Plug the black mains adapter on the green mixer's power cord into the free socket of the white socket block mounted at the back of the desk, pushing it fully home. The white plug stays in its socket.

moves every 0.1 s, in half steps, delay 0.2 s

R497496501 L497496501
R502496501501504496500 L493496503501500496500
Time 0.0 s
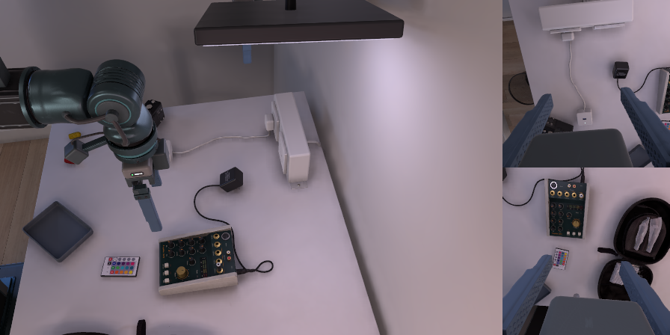C551 R457656357500600500514500401080e431593355 L492656462500600500514500401080e467593458

R509496501502508489500 L486496507501502491500
R517494499501512481500 L475494512501502484500
R527490499502514472500 L468492512502504475500
R533486501503510466500 L462488506502504472500
R535480502503506463500 L461484498502504472500
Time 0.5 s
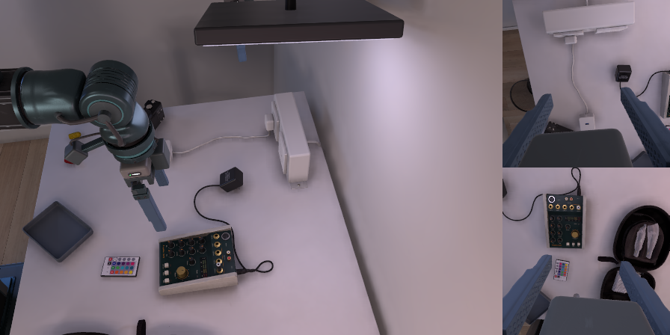C551 R462655357514599501506500400080e427593355 L488655465512599501512500401080e456593459

R537474503501502462500 L463482490503504471500
R535468502501500462500 L463478480503504471500
R531462501501500462500 L465476467502504472500
R529456500501500462500 L466474458502504472500
R526452501501500462500 L467470449502504472500
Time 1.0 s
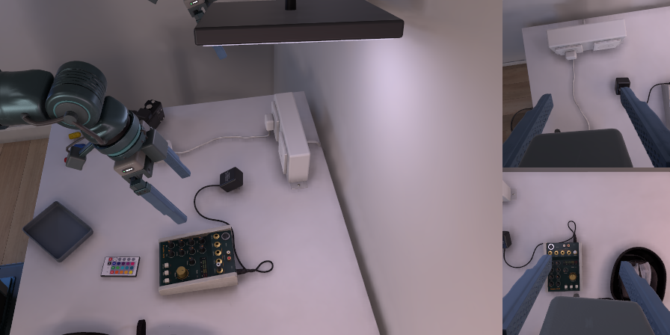C551 R472648357547588502503500400080e417593355 L478651460538593502508499400080e430593454

R523448501501500462500 L468470440502504472500
R519442501502498461500 L469470436502504475500
R514438500502498461500 L471470435501504477500
R510436499500500464500 L475470437502504479500
R506438502501502467500 L478472439502502482500
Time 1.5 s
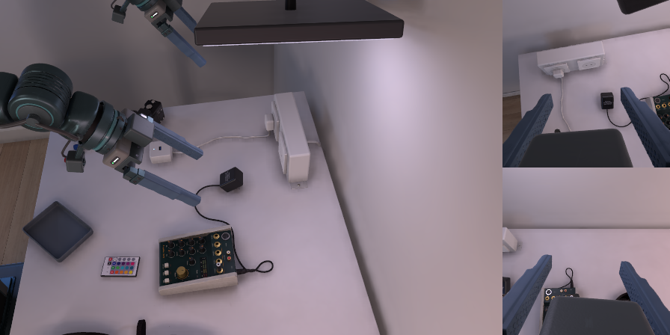C551 R478635357575566503504501400080e406593354 L470644444559581502504499400080e408593441

R503442502501500469500 L482476447500502486500
R500452500501500477500 L486480459501502488500
R498468499500500486500 L491486474500502493500
R499484502500500493500
hold
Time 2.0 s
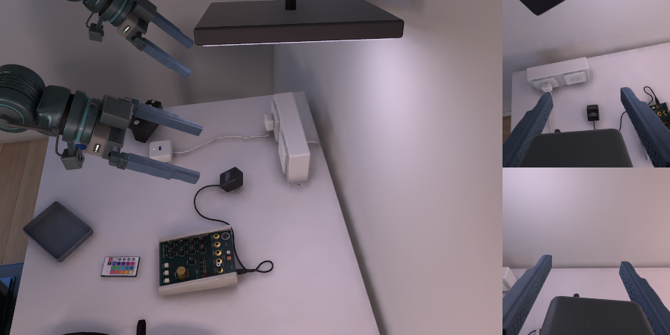C551 R479622357589546503504500400080e398593354 L466639432569573502502500400080e398593431

L497498501
hold
hold
hold
R496496499 L497496501
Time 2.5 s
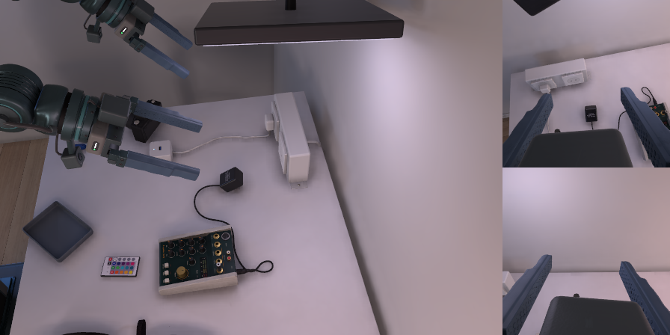C551 R480622358589545503504500400080e398593354 L466639431569572502502500400080e398593431

hold
hold
hold
R497498501 L497498501
R497502501 L497502501
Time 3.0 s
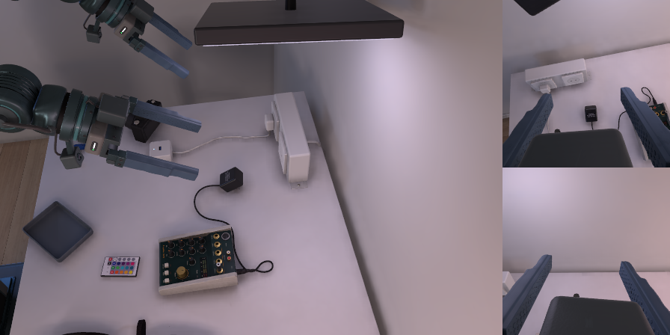C551 R479621357589545503504500400080e398593354 L466639431569572502502500400080e397593431

R497508501e500510500 L497508501e500510500
R498516499e500520500 L497516501e498520499
R498524499e500526500 L498524499e498526499
R497532501e500534500 L498530499e498534499
R497538501e500538500 L497538501e500538500
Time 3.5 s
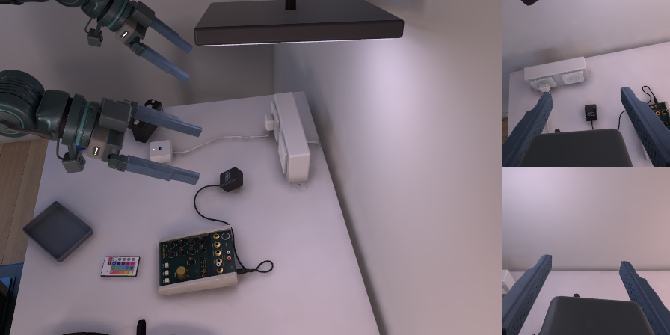C551 R479625357589545503504500400080e398597354 L466642431569573502502500400080e398597431

R497544501e500542500 L497544501e503542499
R497550501e503544499 L497550501e506544499
R498552499e504544501 L498552499e507544500
R498550499e503544499 L498550499e506544499
R497548501e503544499 L497548501e503544499
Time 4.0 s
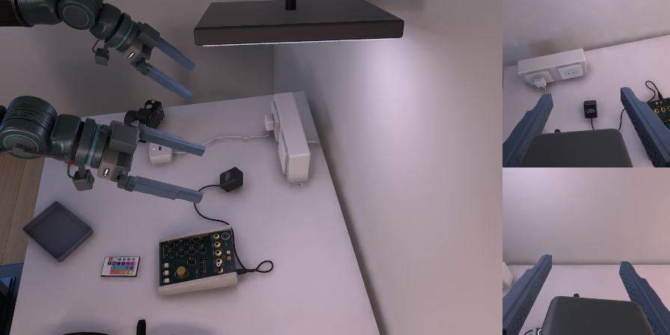C551 R479638357588547503504500400080e398609354 L466655431568574502502500400080e398609431

R497544501e500542500 L497546501e500542500
R497546501e502542501 L497548501e503542499
R497546501e502542501 L497548501e503542499
R499546502e502544501 L500548500e503544499
R500546500e503544499 L500546500e503544499
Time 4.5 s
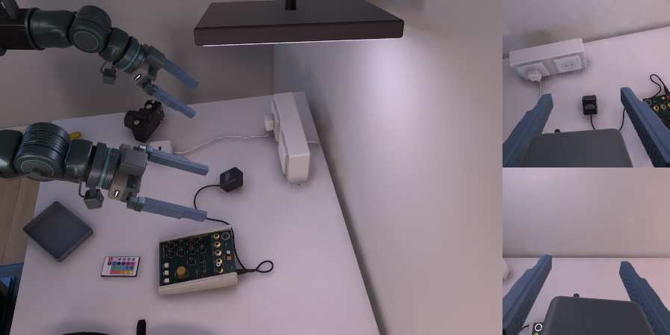C551 R479651357588547503504500400080e398621354 L466668431567574502502500400080e398621431

R498546499e501542498 L497546501e500542500
R497546501e500544500 L497548501e500544500
R497546501e500542500 L497548501e503542499
R497548501e501542498 L497548501e503542499
R498548499e501544498 L497548501e503544499
